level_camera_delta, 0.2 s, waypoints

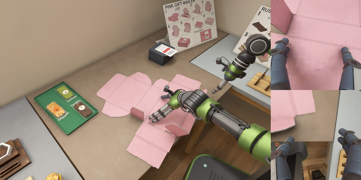R 414 596 643, -2 90 43, 56 -35 75, 112, tips 0 -65 146, 12 64 147, -12 64 147. L 115 672 539, -61 75 23, 41 5 91, 126, tips 0 75 146, 12 -74 147, -12 -75 146. Base. Camera 692, 1 72 70, 100 -1 0

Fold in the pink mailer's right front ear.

R500505499500500500501t500500500i500500500m500501500 L500510498498500499500t500500500i500500500m500502501 B500500500
